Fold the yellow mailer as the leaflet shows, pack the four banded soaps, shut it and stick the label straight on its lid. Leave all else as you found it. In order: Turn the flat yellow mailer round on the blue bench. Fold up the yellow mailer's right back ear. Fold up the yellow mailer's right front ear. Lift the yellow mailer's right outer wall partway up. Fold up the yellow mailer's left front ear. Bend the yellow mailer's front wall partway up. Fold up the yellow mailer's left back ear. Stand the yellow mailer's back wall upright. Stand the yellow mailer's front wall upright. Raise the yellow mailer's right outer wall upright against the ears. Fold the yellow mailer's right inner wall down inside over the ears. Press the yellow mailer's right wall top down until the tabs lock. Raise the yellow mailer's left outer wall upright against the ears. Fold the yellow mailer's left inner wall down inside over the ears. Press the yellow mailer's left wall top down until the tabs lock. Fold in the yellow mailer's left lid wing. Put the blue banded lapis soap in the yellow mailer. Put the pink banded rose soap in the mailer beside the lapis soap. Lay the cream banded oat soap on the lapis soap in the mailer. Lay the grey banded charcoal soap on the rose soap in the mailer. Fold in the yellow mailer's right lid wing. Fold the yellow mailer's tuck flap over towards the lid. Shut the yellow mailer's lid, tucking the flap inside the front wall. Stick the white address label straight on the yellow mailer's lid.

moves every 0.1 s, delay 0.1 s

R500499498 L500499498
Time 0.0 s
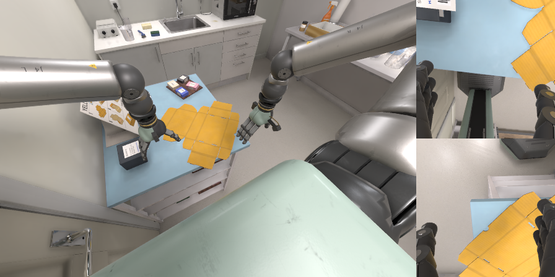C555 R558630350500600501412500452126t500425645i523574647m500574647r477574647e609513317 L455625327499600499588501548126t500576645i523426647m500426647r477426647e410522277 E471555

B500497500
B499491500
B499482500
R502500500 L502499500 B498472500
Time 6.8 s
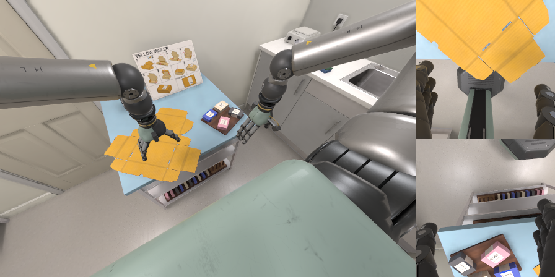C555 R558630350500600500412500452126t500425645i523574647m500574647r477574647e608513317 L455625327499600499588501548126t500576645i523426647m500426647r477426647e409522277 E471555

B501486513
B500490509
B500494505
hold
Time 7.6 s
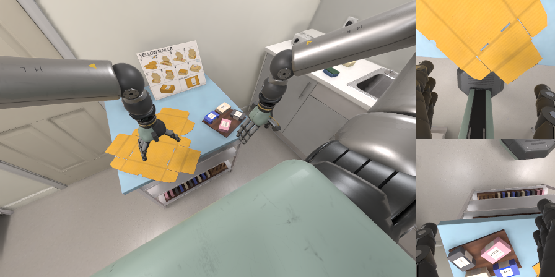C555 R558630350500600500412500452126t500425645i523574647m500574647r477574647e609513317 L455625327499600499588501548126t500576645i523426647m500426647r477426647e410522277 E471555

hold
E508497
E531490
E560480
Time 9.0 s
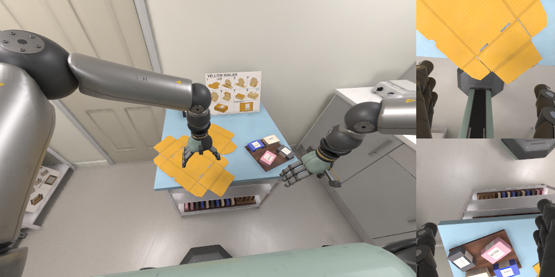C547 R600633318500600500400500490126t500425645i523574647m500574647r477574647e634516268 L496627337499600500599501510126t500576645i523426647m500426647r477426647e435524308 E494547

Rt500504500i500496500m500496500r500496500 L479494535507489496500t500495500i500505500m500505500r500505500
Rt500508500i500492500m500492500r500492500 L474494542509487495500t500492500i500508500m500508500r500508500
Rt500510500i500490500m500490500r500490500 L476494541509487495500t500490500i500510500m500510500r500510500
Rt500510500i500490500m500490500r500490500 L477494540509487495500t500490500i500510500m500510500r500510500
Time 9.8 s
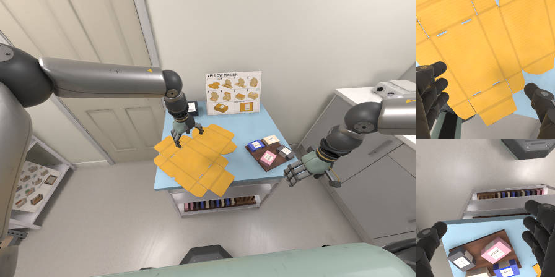C547 R600633318500600500400500490099t500439645i523556647m500556647r477556647e634516268 L480623368508597522590484540099t500561646i523444647m500444647r477444647e421528307 E494547

Rt500507500i500495500m500495500r500495500 L476494541509486495500t500493500i500504500m500504500r500504500
Rt500508500 L477494541510486495500t500492499i500504500m500504500r500504500e496508501
Rt500501500i500497500m500497500r500497500 L477494540510487495500t500501500i500502500m500502500r500502500e499507502
Rt500512500i500491500m500491500r500491500 L477494540509487495500t500489500i500508500m500508500r500508500
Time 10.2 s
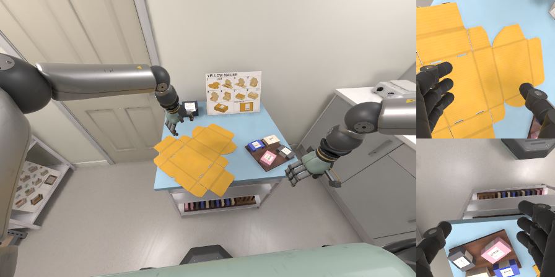C547 R600633318500600500400500490084t500447645i523549646m500549646r477549646e634516268 L469620390508592538577470556084t500553645i523451647m500451647r477451647e418532307 E494547

Rt500500499i500499500m500499500r500499500 L476494541509487495500t500501500i500501500m500501500r500501500
Rt500503499 L477494541510487496500t500496500
L477494540509487496500t500493500i500503500m500503500r500503500
Rt500501500 L477494540509487495500t500499499i500499500m500499500r500499500
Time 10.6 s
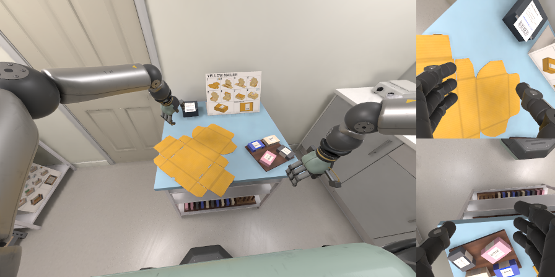C547 R600633318500600500400500490078t500450645i523546646m500546646r477546646e634516268 L459618409505585552562457565079t500550646i523453647m500453647r477453647e420537309 E494547

L479495537509488496500t500500499
L486496523506492498500
hold
hold
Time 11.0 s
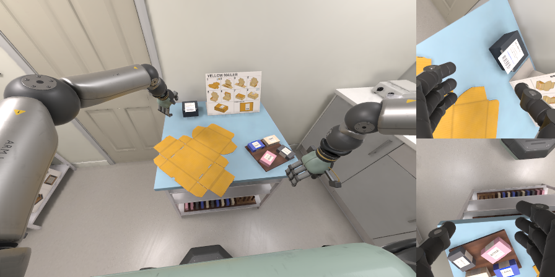C547 R600633318500600500400500490079t500451645i523547646m500547646r477547646e634516267 L452616422502580560550448569078t500549645i523453647m500453647r477453647e423541310 E494547

L499499497
hold
hold
R499498499 L499500498
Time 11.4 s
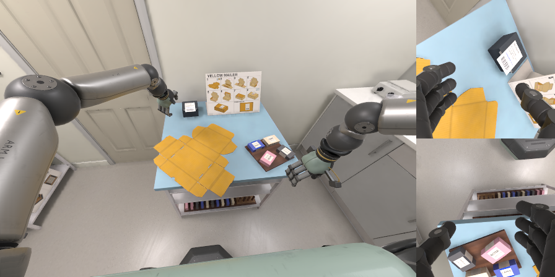C547 R600633318500600500400500490078t500451645i523547646m500547646r477547646e634516268 L452616422502580560551447568079t500549645i523453647m500453647r477453647e423541310 E494547

R498498498 L499499497
hold
hold
hold
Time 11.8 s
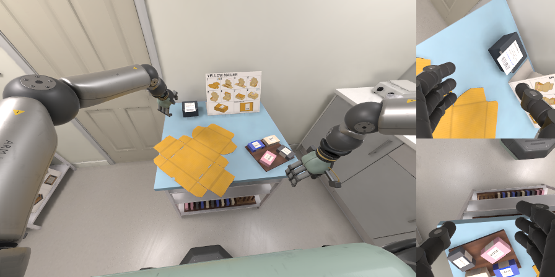C547 R600633318500600500400500490078t500451645i523547646m500547646r477547646e634516268 L452616422502580560551447568079t500549645i523453647m500453647r477453647e422541310 E494547

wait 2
R500499499
R501498500501501501500
R503498500
R504499501501502501500
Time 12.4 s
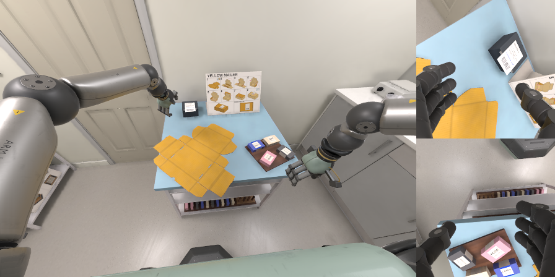C547 R600633318499600501400499491078t500451645i523547646m500547646r477547646e635516267 L452616422502580560551447568079t500549645i523453647m500453647r477453647e422541310 E494547

R505499502502503502500
R505499503503503503500
R505499504503503503500e509513491
R506500504503504504500e510515489
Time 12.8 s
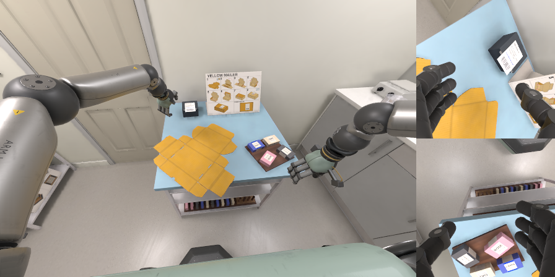C547 R603633320495600505400495495078t500451645i523547646m500547646r477547646e638520262 L452616422502580560551447568079t500549645i523453647m500453647r477453647e422541310 E494547

R506501505503504505500e510516489
R505502505503504505500e510518489
R503503505503504506500e510521489
R501505506503503506500e511524489
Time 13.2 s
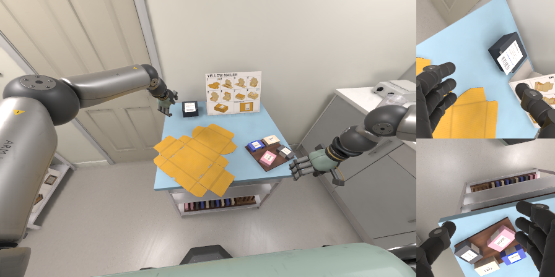C547 R605634323487599510401487501078t500451645i523547646m500547646r477547646e643528256 L452616422502580560551447568079t500549645i523453647m500453647r477453647e422541310 E494547

R500506508504503507500e509527492
R496508509504502508500e509532493
R492508510503501508500e508534496
R488510511503501509500e506536499
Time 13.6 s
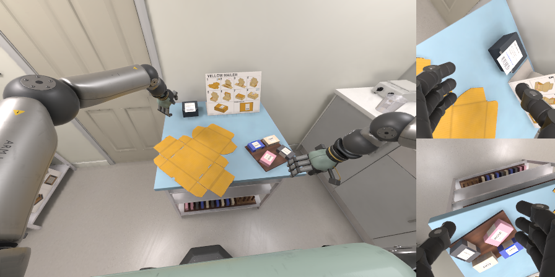C547 R604637327477596515403476503078t500451645i523547646m500547646r477547646e646536253 L452616422502580560551447568079t500549645i523453647m500453647r477453647e422541310 E494547

R484510513504500509500e504538501
R480510515504498509500e502539506
R475509517504496509500
R470508519504495509500
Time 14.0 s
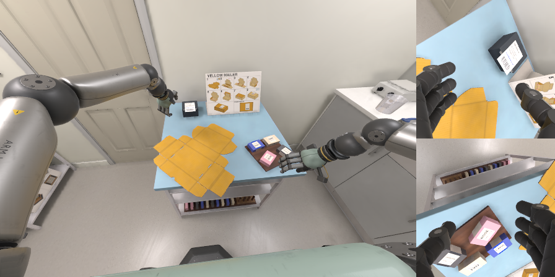C547 R595642335462590519408461499078t500451645i523547646m500547646r477547646e647555254 L452616422502580560551447568079t500549645i523453647m500453647r477453647e422541310 E494547

R465507520504494508500e494536519
R461505521504493508500e491531525
R456502524504491507500e487530531
R453501523504490506500e484528535
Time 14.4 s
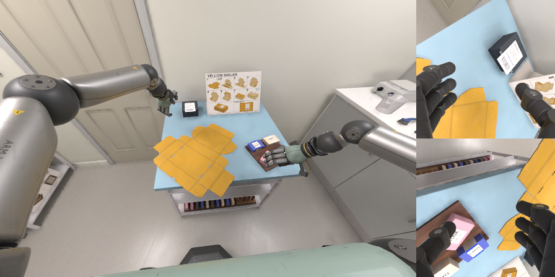C547 R578645345449584519414451487078t500451645i523547646m500547646r477547646e644569264 L452616422502580560551448568079t500549645i523453647m500453647r477453647e422541310 E494547

R450499522504489505500e481523537
R447498519504488504500e478517540
R445498514502487503500e475510543
R443499509500486501500e471506545
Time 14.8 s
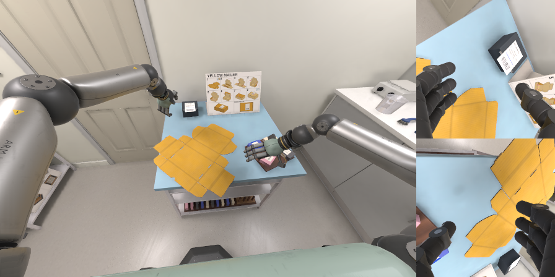C547 R559645353442580514420447472078t500451645i523547646m500547646r477547646e638575276 L452616422502580560551448568079t500549645i523453647m500453647r477453647e422541310 E494547

R445499505500486499500e469501544
R449499502500486497500e466495544
R453498500500486494500e463489544
R458497500501486492500e461483542 L499499498
